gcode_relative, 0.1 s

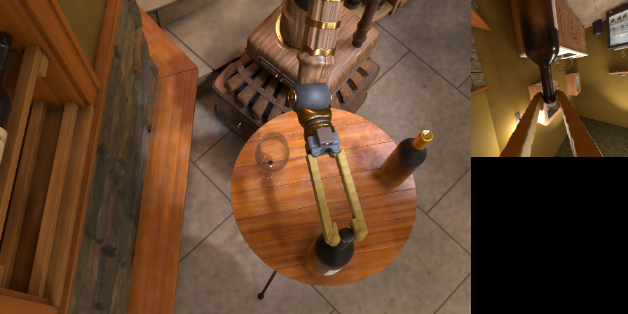R 677 560 1261, 61 79 2, -79 61 0, 31. Camera 990 539 2320, -25 -23 -94, -67 74 0

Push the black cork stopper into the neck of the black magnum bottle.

G91 G1 X-0.3 Y-0.3 Z0.5 A0.0 B0.0 C0.0 S49.6
